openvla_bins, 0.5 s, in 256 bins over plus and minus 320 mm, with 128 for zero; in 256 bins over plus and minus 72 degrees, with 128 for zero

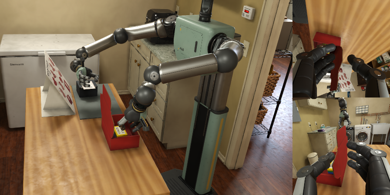R -299 -92 1711, 52 42 -74, -85 18 -50, 26, tips 0 -23 145, 23 20 146, 0 21 146, -23 20 146. L -78 124 1347, -32 58 75, -85 16 -50, 25, tips 0 22 145, 23 -21 147, 0 -20 147, -23 -21 146. Base. Camera 1821, 9 -89 -45

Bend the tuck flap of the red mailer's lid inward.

130 128 127 128 128 128 55 128 128 128 128 128 128 128 128 128 128 128 128 130 128 127 128 128 128 52 128 128 128 128 128 128 128 128 128 128 128 128 111 168 111
